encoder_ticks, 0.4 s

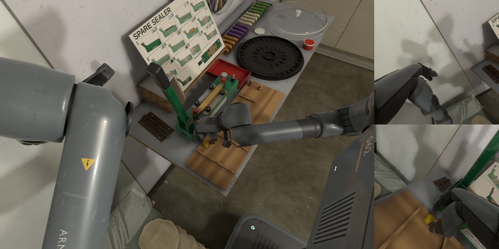R joints -4 32 -34 117 3 -64 38, 481 -167 897, -1 0 -100, 99 11 -1, 16, tips 17 24 123, 26 69 125, 6 44 75, -13 40 66. L joints 65 63 -35 118 64 -97 58, 584 167 1311, 0 0 -100, -100 0 0, 96, tips 17 13 122, 29 -106 123, 6 -107 125, -18 -107 121. Torso joints 783. Base. Camera 265 213 1660, 34 -44 -83, -85 -53 -7
2007,2413,1664,3377,2077,1317,2480,16,17,24,123,26,69,125,6,44,75,-13,40,66,2788,2766,1650,3386,2781,946,2713,96,17,13,122,29,-106,123,6,-107,125,-18,-107,121,783,0,0,2048

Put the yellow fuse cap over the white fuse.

2002,2410,1660,3366,2064,1333,2483,17,17,24,123,26,70,125,6,44,74,-13,40,66,2788,2765,1650,3386,2781,946,2713,96,17,13,122,29,-106,123,6,-107,125,-18,-107,121,783,0,0,2048
